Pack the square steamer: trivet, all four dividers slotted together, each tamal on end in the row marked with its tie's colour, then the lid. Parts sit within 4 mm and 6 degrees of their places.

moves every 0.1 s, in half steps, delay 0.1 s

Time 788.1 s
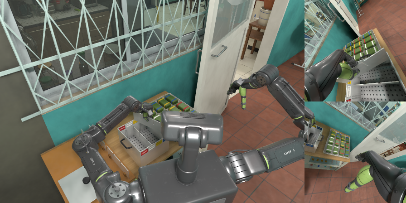C539 R596660453499600500472500596096t515488623i521606624m504606625r487607622l472604602e649653384 L492715479504600506443508418000t515461624i523447626m506447625r490457556l478459551e425684401

hold
hold
L499498496
hold
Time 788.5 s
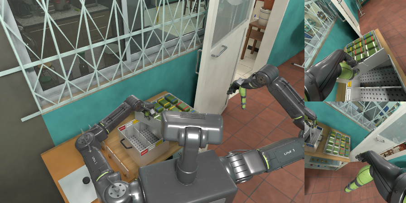C539 R596660453500600500472500596096t515488623i521606624m504606625r487607622l472604602e649653384 L493715481505600507444509417000t515461624i523447626m506447625r490457556l478459551e427684402

hold
hold
L497498496
hold
hold
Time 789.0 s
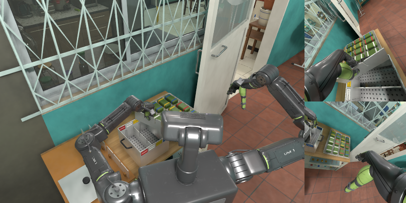C539 R596660453499600500472500596096t515488623i521606624m504606625r487607622l472604602e649653384 L493716480505600507444509417000t515461624i523447626m506447625r490457556l478459551e427684402

hold
L500502498502498502500
L500508498504498501500
L500518498506500501500
L500526498506504501500
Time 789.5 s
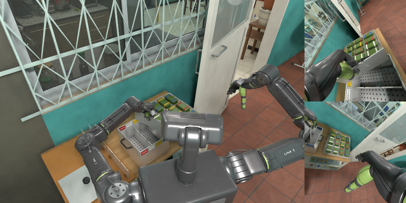C539 R596660453499600500472500596096t515488623i521606624m504606625r487607622l472604602e649653384 L493717481504600509445509417000t515461624i523447626m506447625r490457556l478459551e426684402

L498530498504514499500
L497530496502524500500
L498526498500530500500
L498524498500532500500
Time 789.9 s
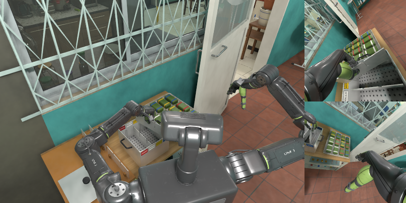C539 R596660453499600500472500596096t515488623i521606624m504606625r487607622l472604602e649653384 L493724481505599511437511423000t515461624i523448626m506447625r490457556l478459551e426689401

L500516498500526500500
L499510496500516500500
L499504496500508500500
hold
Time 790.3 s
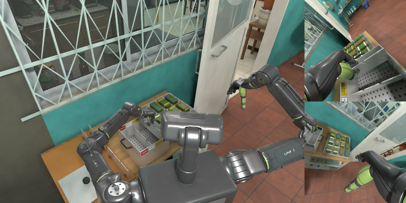C539 R596660453499600500472500596096t515488623i521606624m504606625r487607622l472604602e649653384 L493728481507599510424511436000t515461624i523448626m506447625r490457556l478459551e427692401

Lt500491497i499505497
L498496498
hold
L498500498
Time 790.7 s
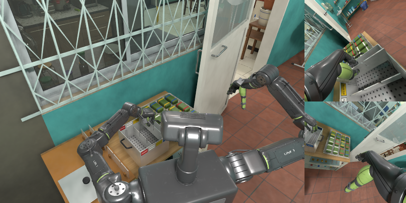C539 R596660453499600500472500596096t515488623i521606624m504606625r487607622l472604602e649653384 L493729480507599510423511437000t514461624i523448625m506447625r490457556l478459551e428692401

L498506498500500498500e500500500
L500514498e500504498
L500518498e502508498
L500518498e502508498
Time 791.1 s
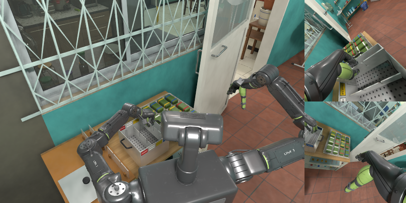C539 R596660453499600500472500596096t515488623i521606624m504606625r487607622l472604602e649653384 L493730481508599509423512437000t514461624i523448625m506447625r490457556l478459551e427692401

L500512498
hold
hold
hold
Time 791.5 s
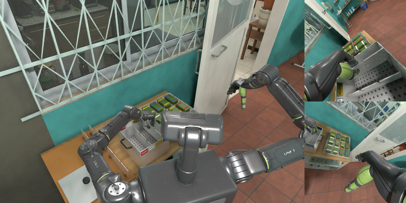C539 R596660453499600500472500596096t515488623i521606624m504606625r487607622l472604602e649653384 L493734481508599509423512437000t514461624i523448625m506447625r490457556l478459551e428694401

hold
hold
L498496498
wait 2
L498508498
L498524498
L500544498
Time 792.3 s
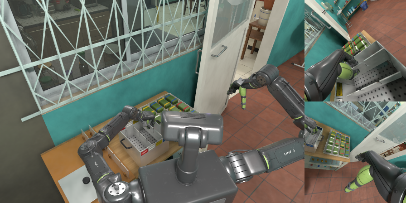C539 R596660453499600500472500596096t515488623i521606624m504606625r487607622l472604602e649653384 L493735481508599509423512437000t514461624i523448625m506447625r490457556l478459551e428694401

L500552498
L497552496
L498540498502500500500
L500526498t501491497i499504499m500505497
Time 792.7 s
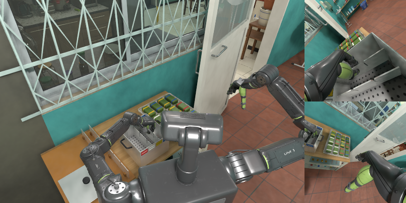C539 R596660453499600500472500596096t515488623i521606624m504606625r487607622l472604602e649653384 L493746481508599509423512437000t514461624i523447625m506447625r490457556l478459551e429700400

L500516498
hold
hold
hold
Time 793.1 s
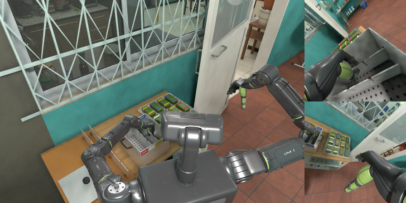C539 R596660453499600500472500596096t515488623i521606624m504606625r487607622l472604602e649653384 L493750481508599510423512437000t515461624i523447625m507447625r490457556l478459551e430702399

Lt500495499i500502499m499502499
Lt500499500i500501500m500501500
Lt500502500i500498500m500498500
Lt500504500i500496500m501496500
L497498496t500504500i500495500m500495500
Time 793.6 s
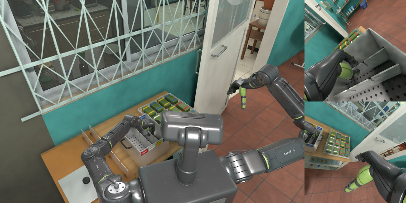C539 R596660453499600500472500596096t515488623i521606624m504606625r487607622l472604602e649653384 L493749481508599510423512437001t515463624i524447626m507446625r490457556l478459551e430702399

Lt500502500i500494500m500495500r500501501l500501501
Lr500501502l501502503
Lt501500500r500502506l500502505
L500496498r500501504
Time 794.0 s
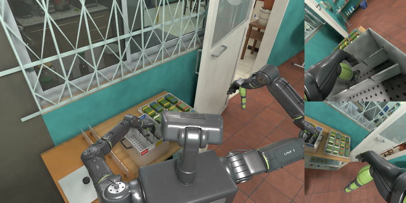C539 R596660453499600500472500596096t515488623i521606624m504606625r487607622l472604602e649653384 L493749481508599510423512437011t515466624i524440625m507440625r490458558l479460553e430702399

L500490498t500501500l500500502
L500476498t500501500r500500502l501500502
L498458498
L498442498r500500502
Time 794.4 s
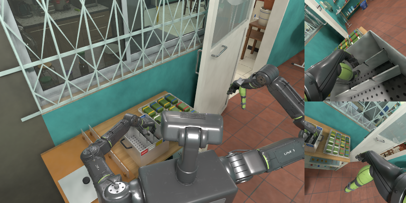C539 R596660453499600500472500596096t515488623i521606624m504606625r487607622l472604602e649653384 L493746481508599510423512437012t515467624i524440625m507440625r490459562l478461557e430701399

L497428496r500500502l500500502e489462508
L488422490r500500502e480458501
L476428477r500500502l500500502e470466490
L460444462t500503500i500497500m499497500r500500502e456476474
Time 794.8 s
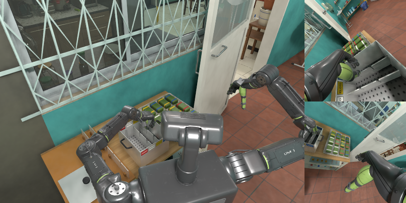C539 R596660453499600500472500596096t515488623i521606624m504606625r487607622l472604602e649653384 L492731479508599510423512437012t515467624i524440625m507440625r490459564l478461559e426694400

L441466446498500498500
L430480436
L426492428498500500500
L424498427
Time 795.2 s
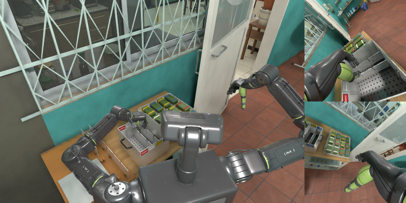C539 R596660453499600500472500596096t515488623i521606624m504606625r487607622l472604602e649653385 L479725467508599510423512437017t515470624i524437625m506437625r490459566l478461560e414691391

L422500427496502501500
L422500427
L422498427e451488416
L427504430498500500500e457486418
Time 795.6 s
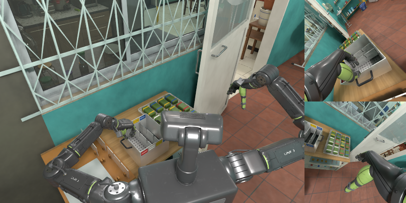C539 R596660453499600500472500596096t515488623i521606624m504606625r487607622l472604602e649653385 L463725452507599508423511437018t515470624i524437625m506437625r490459566l478461560e402691374

L434514437
L448530449
L462548465496502501500
L476564477
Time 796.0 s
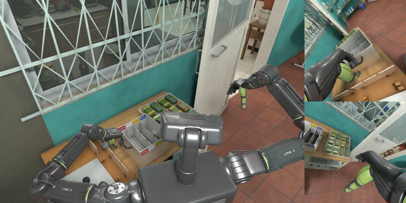C539 R596660452499600500472500596096t515488623i521606624m504606625r487607622l472604602e649653384 L450730439507599508423510437018t515470624i524437625m506437625r490459566l478461560e394689357

L486568488
L493558493
L495540495
L497524496500500502500
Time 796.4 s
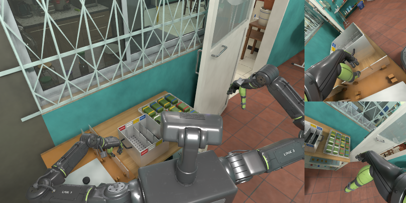C539 R596660453499600500472500596096t515488623i521606624m504606625r487607622l472604602e649653384 L447743437507600506422509438018t515470624i524437625m506437625r490459566l478461560e394693353

hold
L500500500
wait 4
L500500500
hold
hold
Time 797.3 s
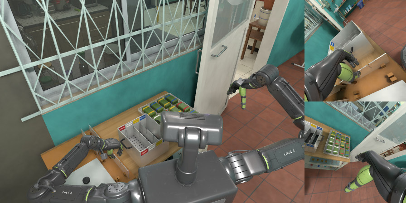C539 R596660453499600500472500596096t515488623i521606624m504606625r487607622l472604602e649653384 L447745437506600506422509438018t515470624i524437625m506437625r490459566l478461560e394694353

L500498500
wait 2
L500504498
L500512498
L498520498498498498500
L498526498
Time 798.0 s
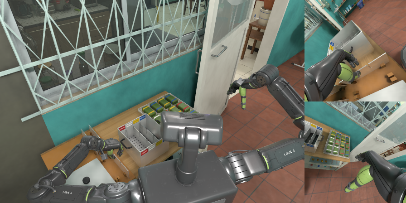C539 R596660453499600500472500596096t515488623i521606624m504606625r487607622l472604602e649653384 L447746437506600506422509438018t515470624i524437625m506437625r490459566l478461560e394695353

L500528498500500500500
L500526500
L498518498
L498510498
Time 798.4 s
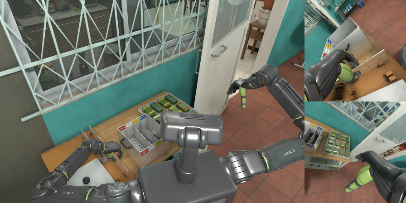C539 R596660453499600500472500596096t515488623i521606624m504606625r487607622l472604602e649653384 L447752437507600505423509437018t515470624i524437625m506437625r490459566l478461560e395697353

hold
L500500500
Lt500495500i500505500m500504500
hold
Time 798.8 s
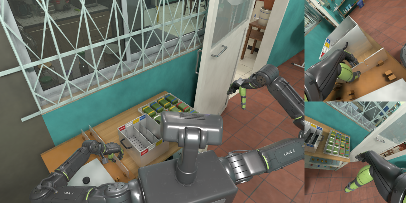C539 R596660453499600500472500596096t515488623i521606624m504606625r487607622l472604602e649653384 L447754437507600505423509437017t515470624i524437625m506437625r490459566l478461560e395698353

Lt500495500i500505500m500504500
Lt500496500i500505500m500504500
Lt500496500i500505500m500504500
Lt500496500i500506500m500504500
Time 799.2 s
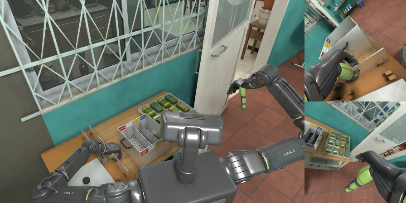C539 R596660453499600500472500596096t515488623i521606624m504606625r487607622l472604602e649653384 L447754437507600505423509437007t515464624i524443626m506442625r490459566l478461560e395698353

Lt500496500i500505500m500504500
Lt500501500i500501499m500504500
Lt500497499i499503499m501500500
Lt501492497i499504498m500501498r500500499l501500499
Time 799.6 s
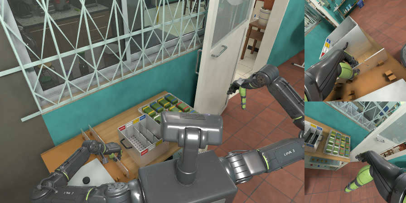C539 R596660453499600500472500596096t515488623i521606624m504606625r487607622l472604602e649653384 L447754437507600505423509437001t515463625i524447626m506447625r490459566l478461560e395698353

Lt501487496i499506498m500502498r500500497l501500497
Lt501487496i498507498m499504498
Lt501489496r500500497l501500497
Li498507497r500500497l501500497
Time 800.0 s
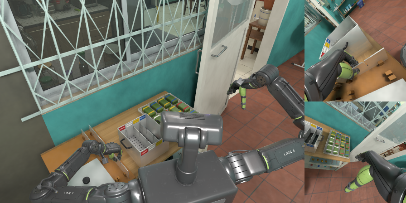C539 R596660453499600500472500596096t515488623i521606624m504606625r487607622l472604602e649653384 L447754437507600505423509437000t515460624i524447626m506446625r490459563l479461557e395698353

Lm500504498
Lr500500497l500500498
Ll500500498
Lr500499497l500499498
L500492498
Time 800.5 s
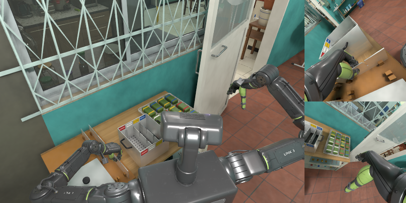C539 R596660453499600500472500596096t515488623i521606624m504606625r487607622l472604602e649653384 L447754437507600505423509437000t515461624i524447626m506447625r490460559l479461554e395698353

L500484498e496486499
L500468500r499499498l500499499
L500454500
L500436500
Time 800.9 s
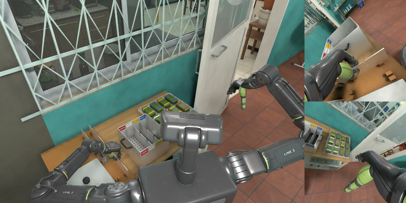C539 R596660453499600500472500596096t515488623i521606624m504606625r487607622l472604602e649653385 L447751437507600505423509437000t515461624i524447626m506447624r490459557l479460552e395696353

L500420500
L505408505500498500500
L510404511
L519406519500496500500
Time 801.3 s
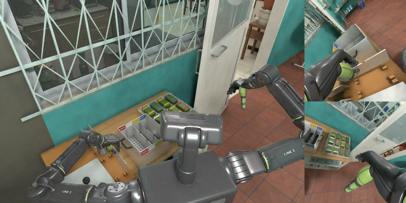C539 R596660453499600500472500596096t515488623i521606624m504606625r487607622l472604602e649653385 L447735437506600506423508437000t515461624i524448625m506446625r490458556l478459551e394691353

L527416528500492500500
L537434541500488500500e515476556
L548454551500484500500
L560476562500480500500r500499499l500499499
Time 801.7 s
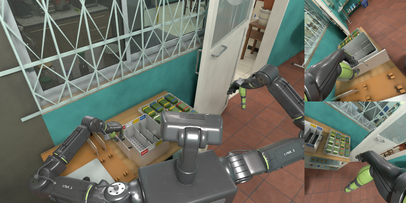C539 R596660453500600500472500596096t515488623i521606624m504606625r487607622l472604602e649653385 L453718444506600506427508432000t515461624i524448625m506446625r490458556l478459551e395686362

L565492569500478500500
L563498565500480500500
L555500556502482500500
L541500540502486500500
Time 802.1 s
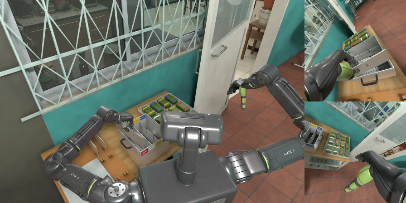C539 R596660453500600500472500596096t515488623i521606624m504606625r487607622l472604602e649653384 L466715458505600506438507422000t515461624i524448625m506446625r490457556l478458551e403685379

L526498524502490500500
L512498510
hold
hold
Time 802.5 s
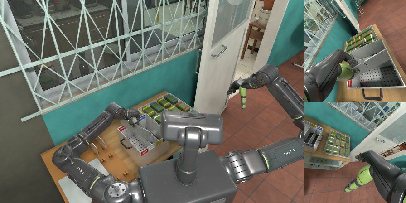C539 R596660453499600500472500596096t515488623i521606624m504606625r487607622l472604602e649653384 L473715465504600507444508418000t515461624i524448625m506446625r490457556l478458551e408685386

hold
hold
hold
L497496496
